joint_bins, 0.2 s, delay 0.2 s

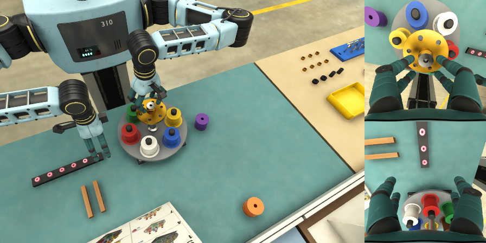R joints 93 45 -94 128 -89 87 86, 352 -114 131, 0 0 -100, -100 7 0, 112, tips 19 -64 131, 19 64 131, -19 64 131, -19 -63 132. L joints 97 38 -84 129 -79 94 15, 323 78 198, 0 0 -100, 23 -97 0, 40, tips 18 28 131, 19 -28 131, -19 -28 131, -19 28 131. Torso joints 729. Base. Camera 751 -51 783, -45 29 -84, 44 89 7

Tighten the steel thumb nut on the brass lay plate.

128 128 128 128 128 128 128 255 128 128 128 128 128 128 128 128 128 128 128 128 132 125 123 122 129 125 207 93 128 128 128 128 128 128 128 128 128 128 128 128 128 128 128 128
